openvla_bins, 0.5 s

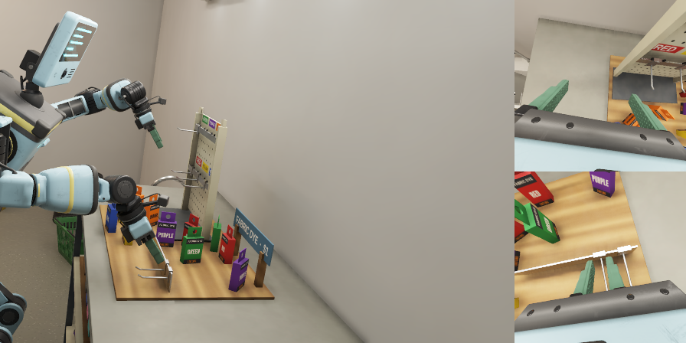R -256 218 1286, 39 84 38, 34 24 -91, 22. L -377 -113 1913, 40 87 30, 23 23 -95, 110. Base. Camera 1420, 17 -97 -19

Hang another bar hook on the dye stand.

124 157 134 130 129 127 52 128 128 128 128 128 128 255 128 128 128
